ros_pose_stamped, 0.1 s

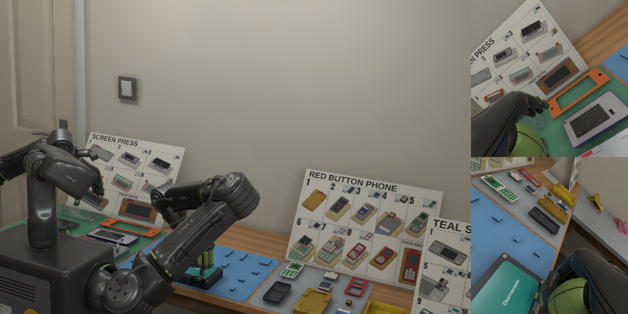R 370 -219 53, 0 0 -100, 0 -100 0, 0, tips 31 55 85, 16 55 126, 6 44 82, -10 41 78, -25 40 76. L 472 236 147, 0 0 -100, -100 0 0, 96, tips 15 12 123, 21 -106 124, 4 -106 125, -13 -107 122, -28 -104 102. Base. Camera -855 -837 726, 89 39 -25, 41 -91 6
right_pose: {position: {x: 0.3699, y: -0.2186, z: 0.0529}, orientation: {x: -1.000, y: -0.001, z: -0.001, w: 0.002}}
right_gripper: {position: 0.0000}
right_thumb: {thumb_x: 0.0309, thumb_y: 0.0549, thumb_z: 0.0845}
right_index: {index_x: 0.0162, index_y: 0.0548, index_z: 0.1265}
right_middle: {middle_x: 0.0060, middle_y: 0.0442, middle_z: 0.0820}
right_ring: {ring_x: -0.0104, ring_y: 0.0413, ring_z: 0.0780}
right_little: {little_x: -0.0252, little_y: 0.0403, little_z: 0.0760}
left_pose: {position: {x: 0.4720, y: 0.2355, z: 0.1468}, orientation: {x: 0.708, y: -0.707, z: -0.001, w: 0.001}}
left_gripper: {position: 0.0960}
left_thumb: {thumb_x: 0.0150, thumb_y: 0.0120, thumb_z: 0.1231}
left_index: {index_x: 0.0211, index_y: -0.1056, index_z: 0.1242}
left_middle: {middle_x: 0.0040, middle_y: -0.1062, middle_z: 0.1253}
left_ring: {ring_x: -0.0126, ring_y: -0.1069, ring_z: 0.1215}
left_little: {little_x: -0.0282, little_y: -0.1044, little_z: 0.1022}
base: {forward: 0.0000, left: 0.0000, turn_left: 0.000}

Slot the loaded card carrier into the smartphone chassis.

right_pose: {position: {x: 0.3699, y: -0.2187, z: 0.0529}, orientation: {x: -1.000, y: -0.001, z: -0.001, w: 0.002}}
right_thumb: {thumb_x: 0.0239, thumb_y: 0.0469, thumb_z: 0.0815}
right_index: {index_x: 0.0162, index_y: 0.0518, index_z: 0.1255}
right_middle: {middle_x: 0.0060, middle_y: 0.0432, middle_z: 0.0750}
right_ring: {ring_x: -0.0102, ring_y: 0.0406, ring_z: 0.0669}
right_little: {little_x: -0.0222, little_y: 0.0383, little_z: 0.0630}
left_pose: {position: {x: 0.4719, y: 0.2353, z: 0.1468}, orientation: {x: 0.708, y: -0.707, z: 0.000, w: 0.001}}
base: {forward: 0.0001, left: 0.0000, turn_left: 0.000}
